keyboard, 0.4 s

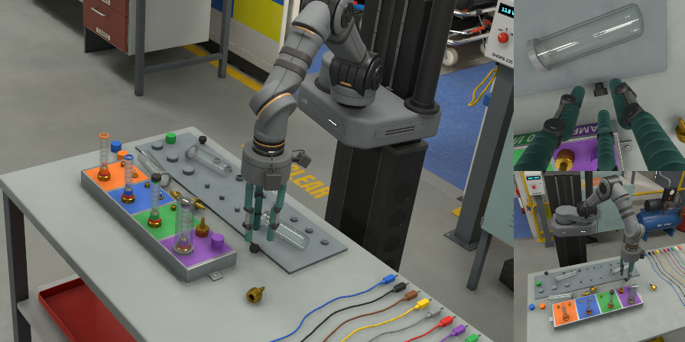R 92 937 1386, 0 100 0, 94 0 -34, 38. Base. Camera 990, 5 50 87, 100 -9 0

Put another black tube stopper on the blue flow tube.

> f1
